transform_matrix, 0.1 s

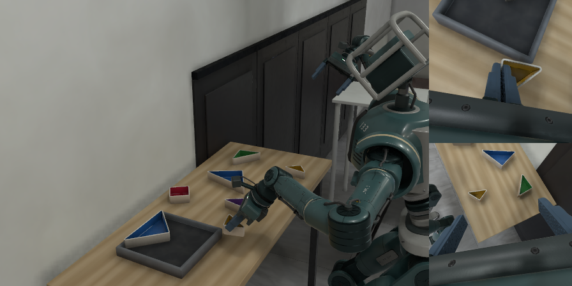R 315 -380 322, 51 54 -67, 86 -36 36, 110. L 434 344 91, 63 8 -77, 12 -99 -1, 3. Base. Camera -1 1430 841, 37 -84 -39, -92 -39 -3
right matrix: 0.049 0.859 0.509 0.315 0.760 -0.363 0.539 -0.380 0.648 0.361 -0.671 0.322; gripper: 0.110
left matrix: 0.764 0.122 0.634 0.434 0.089 -0.993 0.083 0.344 0.640 -0.007 -0.769 0.091; gripper: 0.003
base: 0.000 0.000 0.000

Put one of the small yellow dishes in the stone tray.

right matrix: 0.049 0.859 0.509 0.315 0.760 -0.363 0.539 -0.380 0.648 0.361 -0.671 0.321
left matrix: 0.755 0.194 0.627 0.462 0.145 -0.981 0.130 0.340 0.640 -0.007 -0.768 0.099; gripper: 0.000
